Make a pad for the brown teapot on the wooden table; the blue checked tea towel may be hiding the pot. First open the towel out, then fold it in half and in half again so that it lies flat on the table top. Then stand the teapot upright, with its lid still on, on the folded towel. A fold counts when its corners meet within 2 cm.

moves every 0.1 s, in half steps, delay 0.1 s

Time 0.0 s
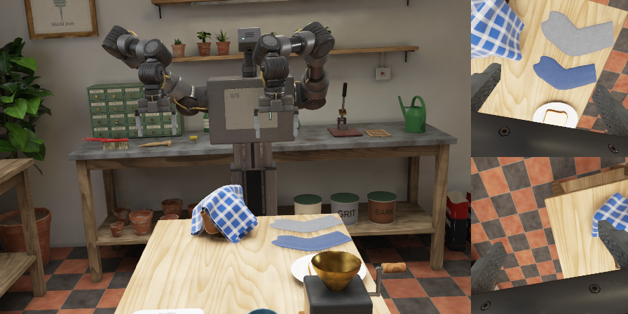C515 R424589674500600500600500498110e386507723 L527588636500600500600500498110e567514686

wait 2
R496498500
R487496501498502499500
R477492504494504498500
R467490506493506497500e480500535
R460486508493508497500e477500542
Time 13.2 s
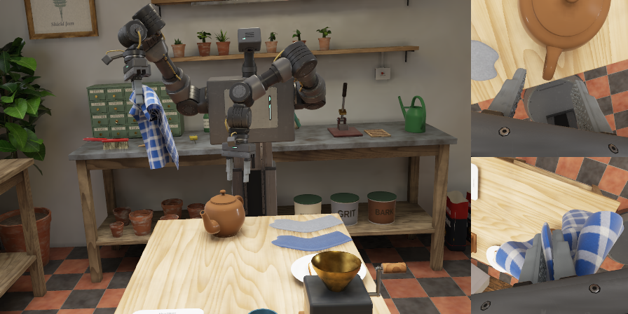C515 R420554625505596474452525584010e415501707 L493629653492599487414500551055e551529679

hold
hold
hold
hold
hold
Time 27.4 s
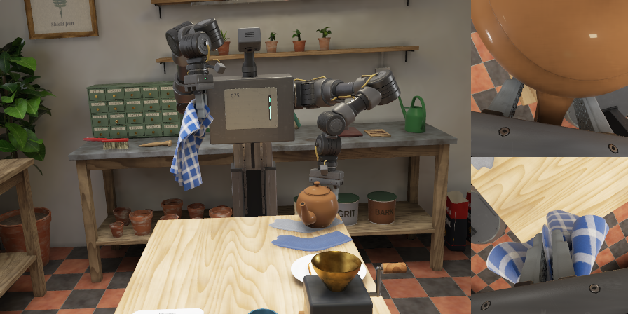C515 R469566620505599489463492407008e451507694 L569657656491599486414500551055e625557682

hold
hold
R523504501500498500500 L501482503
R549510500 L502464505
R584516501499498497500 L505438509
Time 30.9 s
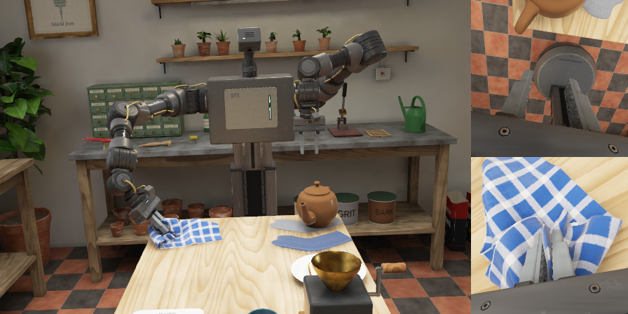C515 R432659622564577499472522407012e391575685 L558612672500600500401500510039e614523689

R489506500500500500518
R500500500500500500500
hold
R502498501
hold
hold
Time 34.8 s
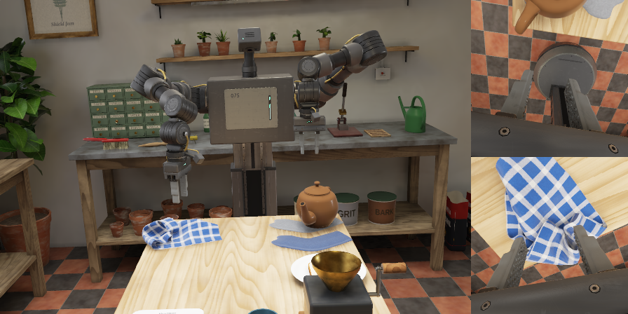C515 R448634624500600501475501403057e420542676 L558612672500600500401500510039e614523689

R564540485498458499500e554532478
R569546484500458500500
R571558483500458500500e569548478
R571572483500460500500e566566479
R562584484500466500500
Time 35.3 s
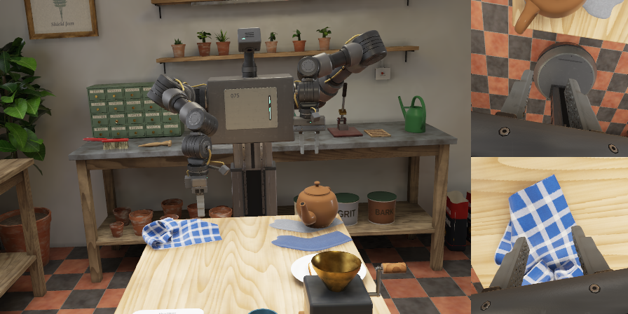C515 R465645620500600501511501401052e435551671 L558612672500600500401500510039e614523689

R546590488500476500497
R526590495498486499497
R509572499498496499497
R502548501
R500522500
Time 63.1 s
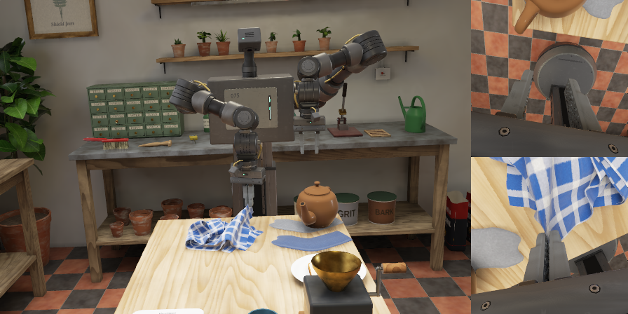C515 R502650643500600500405500531003e453555670 L558612672500600500401500510039e614523689

R519572527500484500500
R514558523500490500500
R511542515500492500510
R505524509
hold
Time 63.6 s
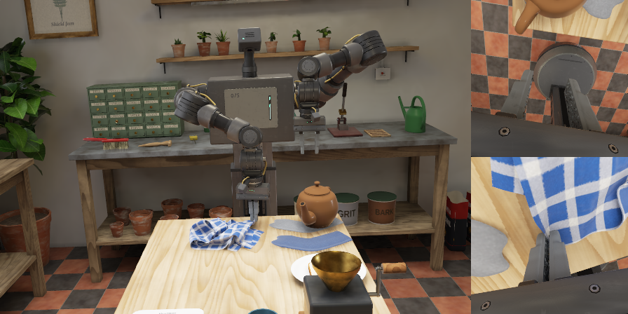C515 R506664648500600500402500520003e456565670 L558612672500600500401500510039e614523689

hold
R500498500499500497517
hold
R500498500500500500500
hold
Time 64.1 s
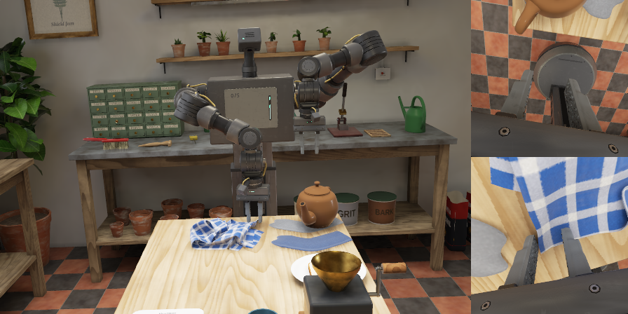C515 R506665649501600500402501519030e456566669 L558612672500600500401500510039e614523689

R500498500500500500510
hold
R500492500
R499468502
R497440501
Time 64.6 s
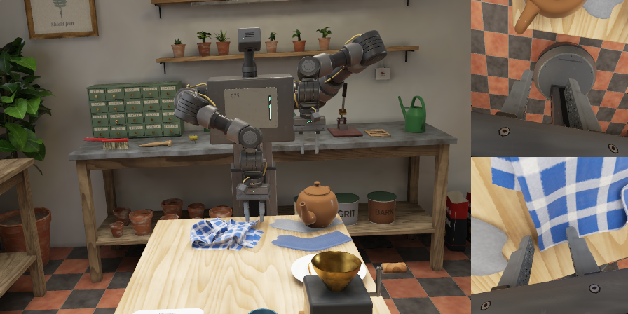C515 R506663648500600500402500519040e456566670 L558612672500600500401500510039e614523689

R497424501
R497426501
R498450499
hold
hold
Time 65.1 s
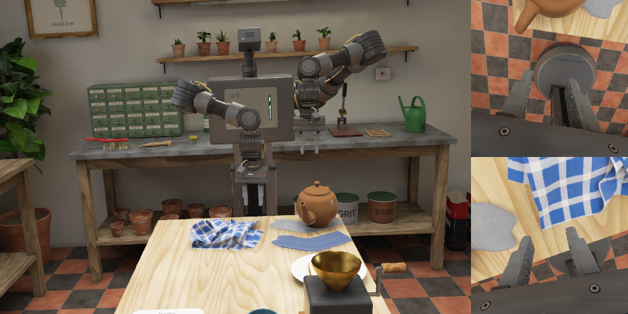C515 R506649649501600500402501519040e453555670 L558612672500600500401500510039e614523689

hold
hold
hold
R483522493500492500500
R469550485500486500500
R462578483500484500500
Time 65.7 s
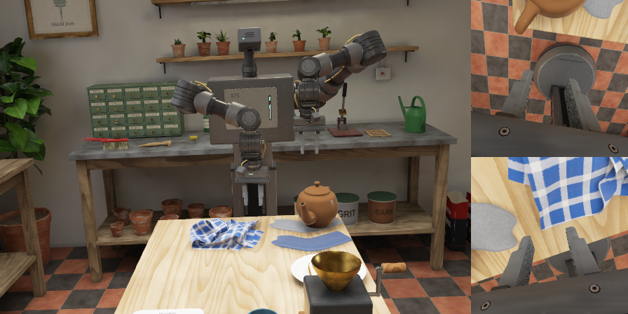C515 R505650648500600500402500518040e453556670 L558612672500600500401500510039e614523689

R469586485500488500500
R481568493500492500500
R493542497
R500516500
hold
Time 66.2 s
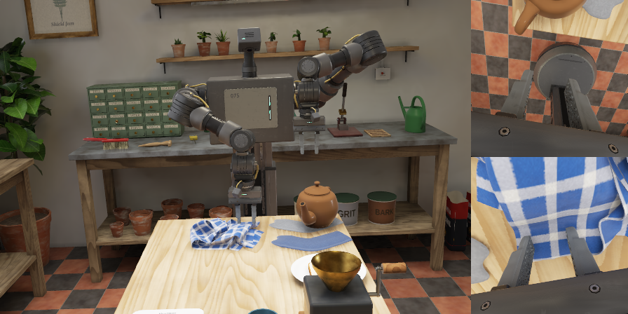C515 R499666645500600501400500509040e451567669 L558612672500600500401500510039e614523689

R500508500500500500492
hold
hold
hold
R502508501501500498492
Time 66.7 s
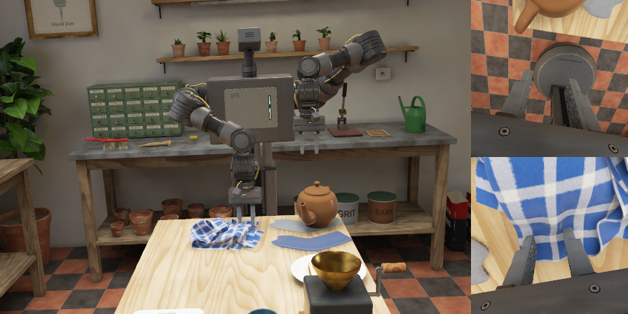C515 R499666645500600500400500509033e451567669 L558612673500600500401500510039e614523689

hold
R502506501
hold
R502506501501500498493
R502508501
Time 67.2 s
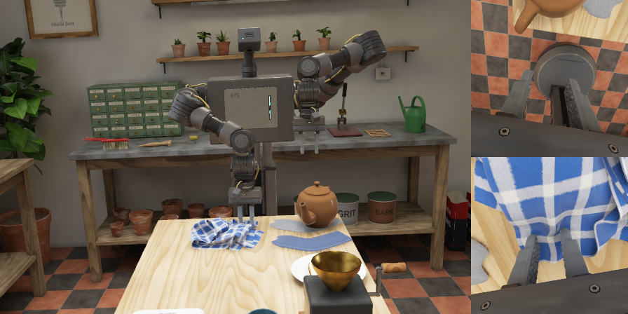C515 R499666645500600500400500509026e451567669 L558612673500600500401500510039e614523689

hold
hold
R502508501500500500490
R502506501500500500490
hold
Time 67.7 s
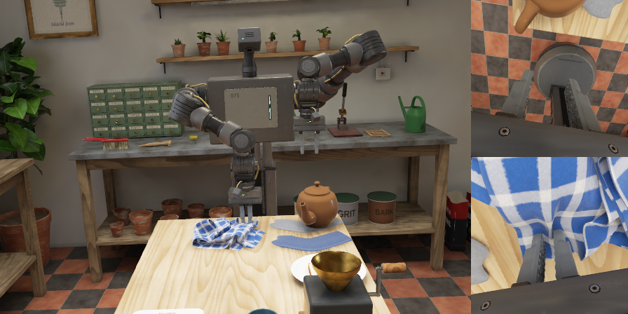C515 R499666645500600500400500509012e451567669 L558612673500600500401500510039e614523689

hold
hold
hold
R500500500500500500503
hold
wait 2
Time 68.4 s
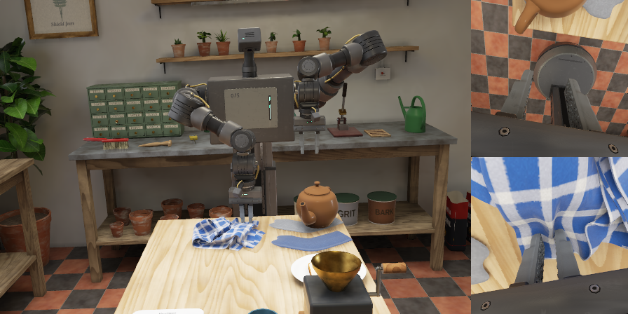C515 R499666645500600499400500509015e451567669 L558612672500600500401500510039e614523689

hold
R500506500500500500493
R500510500500500500493
R500510500500500500493
hold
hold
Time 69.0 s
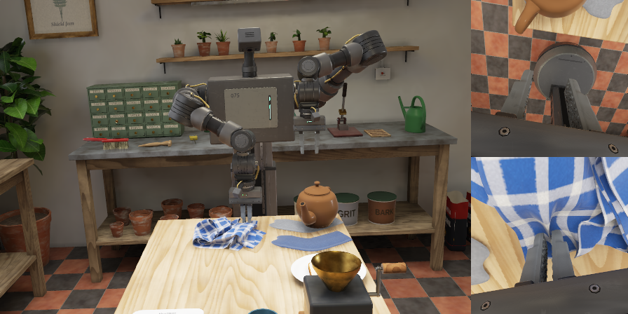C515 R499666645500600499400500509008e451567669 L558611673500600500401500510039e614523689

hold
hold
R500510500
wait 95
R500492500
R498472499
R490450494500496500495
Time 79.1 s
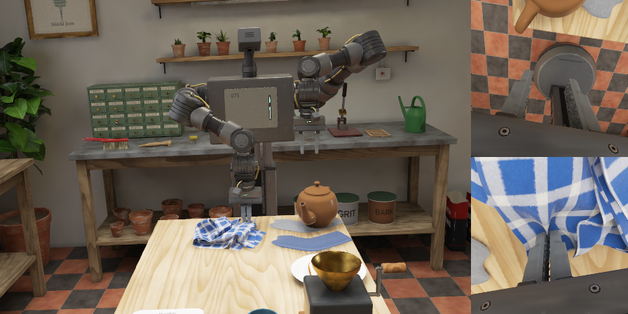C515 R499666645500600499400500509003e451567669 L558612673500600500401500510039e614523689

R483436489500492500500
R479438487502490501500
R478452489502490501500
R486472492
hold
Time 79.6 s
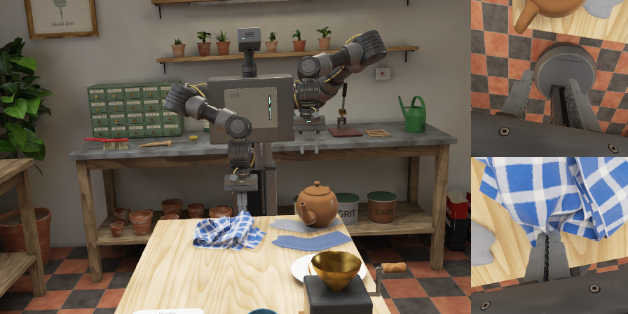C515 R495652642500600500400500503002e447556670 L558611672500600500401500510039e614523689

hold
hold
hold
hold
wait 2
R487492495500496494500 L474504496
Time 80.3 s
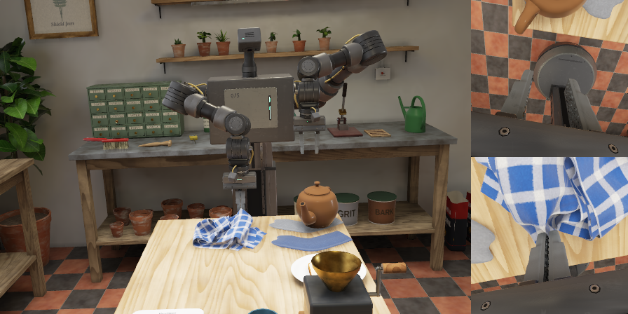C515 R495652642500600500400500502002e447556670 L558612672500600500401500510039e614523689

R473482487499490487500 L445508491500498500500
R452470479498482478500 L409512485500496500500
R439464475496476473500 L387514481500494500500
R434464471495474470500 L378520477500494500500e384510462
R435470474494474467500 L381526474e380516467
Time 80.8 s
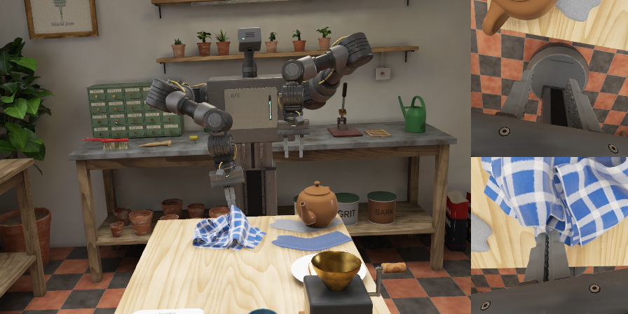C515 R486646638514599499402514489002e432554671 L541614669500600500400500508039e601524683

R440480478494476467500 L390538467500496500500e385528469
R444488480492476467500 L399550462499494502500e393542470
R444496480490476466500 L409566453497494501500
R445498480487478467500 L421576449497496501500
R454498486490482472500 L439570454500496500500
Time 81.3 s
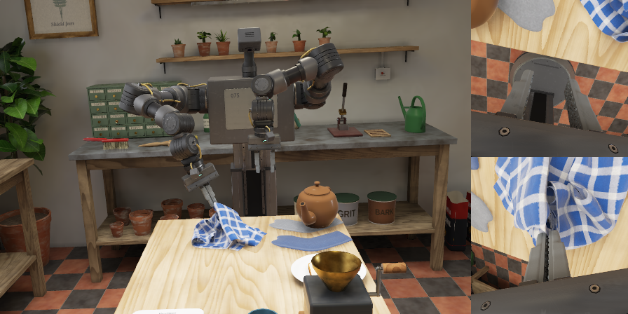C515 R472642632541591499414539468002e407556678 L516626659500600500400500503039e573532675

R468496489491486479500 L457556463
R484496496 L477532478
R496498499
R502500501500500500500
hold
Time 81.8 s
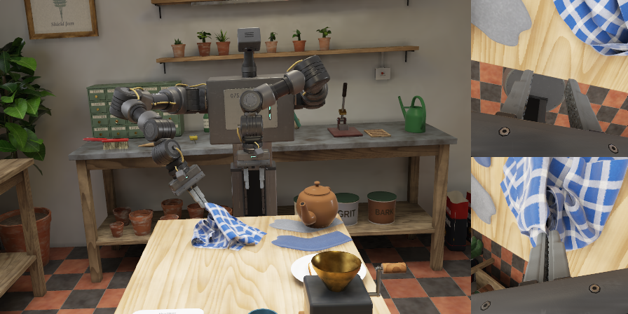C515 R466642630552585499422547459002e397560682 L508635653500600500400500502039e561541672

hold
hold
hold
hold
hold
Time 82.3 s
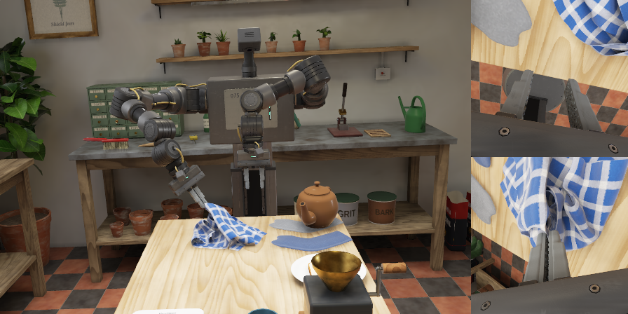C515 R466642630552585499422547460002e397560682 L508635653500600500400500502039e561541672

R495488496498496499500
R487476490496494499500
R478458485494490500500
R471446482491486501500
R468440478491484501500
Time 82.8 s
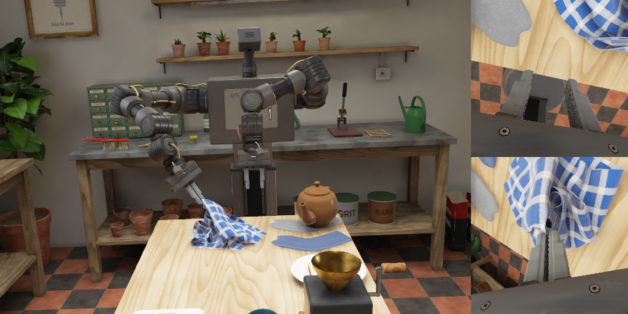C515 R463636628552585499424546455002e397558683 L508635653500600500400500502039e561541672

R463442474489484500500
R458454470490482498500
R450466465488480497500
R447480461489480496500
R447490461487482495500
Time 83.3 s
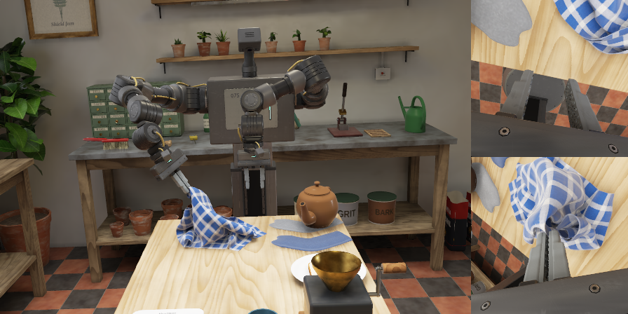C515 R453625621554584499433542440002e398550684 L508635653500600500400500502039e561541672

R455498467489486496500
R465500475491490496500
R480500486496494499500
hold
hold
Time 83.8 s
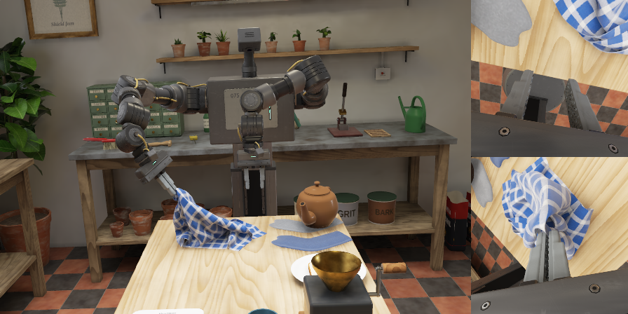C515 R444624614557582499440540431002e400551682 L508635653500600500400500502039e561541672

hold
hold
hold
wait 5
L499508491500508500500
L496518477500516500500
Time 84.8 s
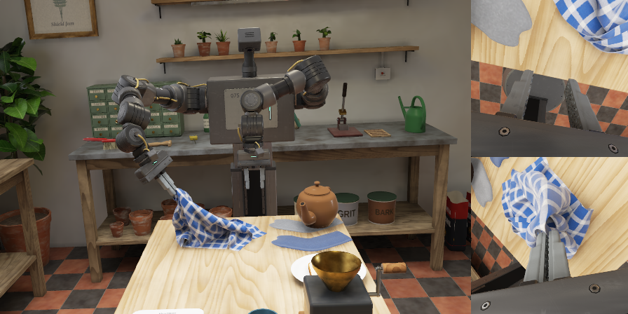C515 R444624614556583499440540431002e401551682 L508635653500600500400500502039e561541672

L493530463500528500500
L493538452500536500500
L492542445499542502500
L492544445497544501500
L493544443497544501500
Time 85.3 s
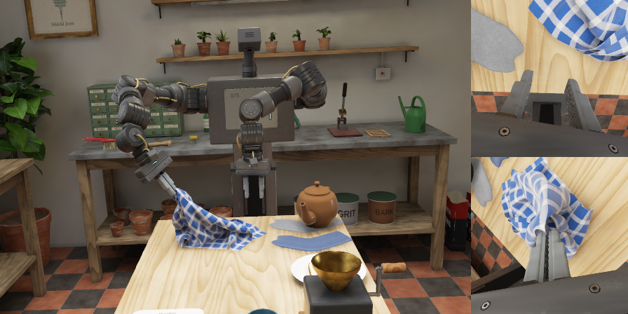C515 R444624614556583499440540431002e401551682 L507642644500600501403500525039e556546671

L492544445498542499500e459548501
L492550445500540500500e461564500
L490562451500536500500e456582502
L491574464500522500500e460592503
Re499494502 L493580480498510499500e467590508
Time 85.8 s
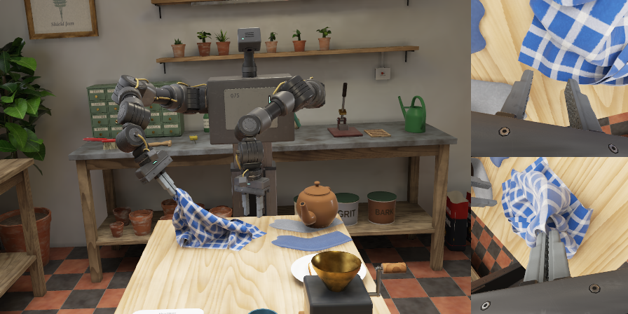C515 R444624614556583499440540431002e401551682 L505654631500600500418500557039e546560671

L499560493e481564503
L499534497
hold
L500508500500500500494
L500510500
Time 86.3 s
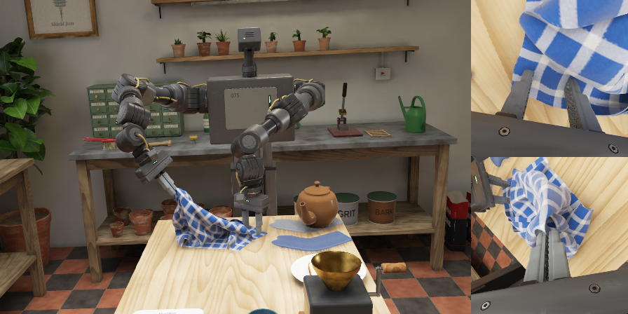C515 R444624615556583499440540431002e401550682 L504666628500600500420500560039e541573673

L500510500500500500487
hold
L505508498499500497490
L505508498499500497490
L504510500499500497493
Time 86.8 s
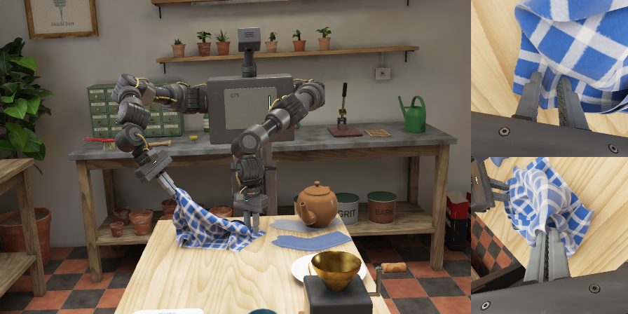C515 R444624615556583499440540431002e401550682 L503666628499600500420499561018e541573672

hold
L503508499500498500494
L503508499501498498494
hold
L502508501
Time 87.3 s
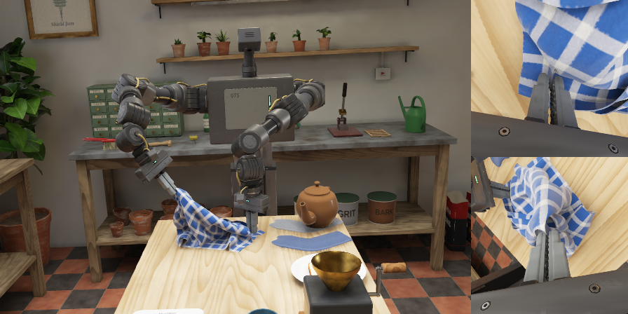C515 R444624615556583499440540431002e401550682 L504666628499600500420500560005e541573672

hold
L502508501500500500500
hold
hold
hold
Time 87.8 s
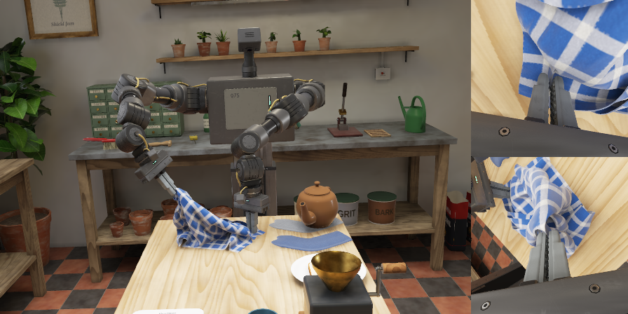C515 R444624615556583499440540431002e401550682 L504666628500600500420500560005e541573673

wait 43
R494496498494496504500 L502490501
R487492499488492508500 L503470499500502500500
R478484500482488512500 L505440498497506501495
R474478505480486518500e484474517 L509416495495514502500
R471472503477484521500e482478519 L516402491490524503500
R471472503476484523500e484476517 L522404487487534501500
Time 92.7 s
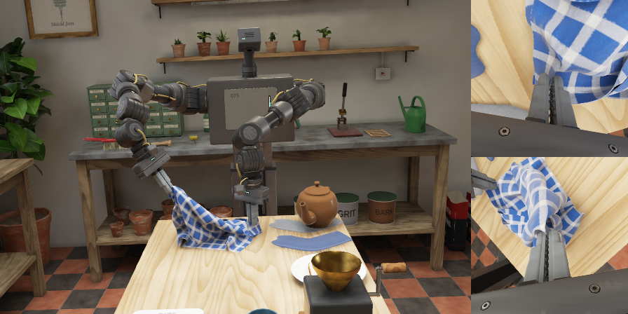C515 R440621614549587493443526422002e398545685 L505654627499600498424501565002e548561671

R472474500476482523500e486474518 L523406486486538503500
R475472498478482523500e488474519 L524406484484540502500
R477468497478482523500 L521402480484540502500
R482464497478482523500 L520400478483538500500
R484464498480482524500e499468514 L514402475481534499500
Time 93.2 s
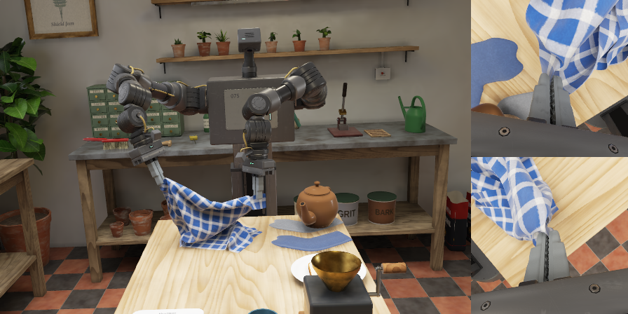C515 R434615614535592482452502412002e395539689 L510633623495599487446509583002e558545672

R484462496479482526500e497474514 L509402471479530498500
R487462495479482526500 L506402468479528498500
R487464495481482525500 L505402465480528496500
R486464497481484525500 L507402466478528496500
R488464497483484526500e504476512 L506402468478526496500
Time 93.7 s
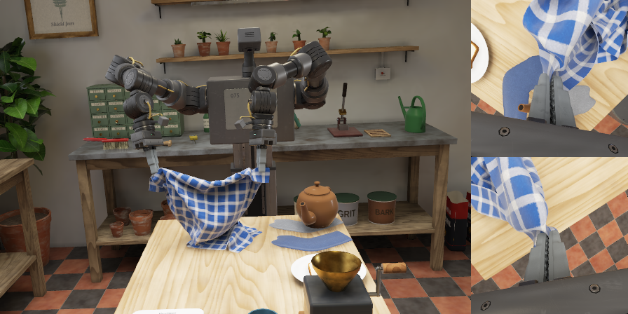C515 R430605613519593469470475408002e395530693 L512607616492595471472526592002e564526678

R490468498485486522500e501484509 L506418474482522497500
R493476497490490515500e500492504 L501440481486516497500
R495488496494494509500e499496502 L501468487
hold
hold
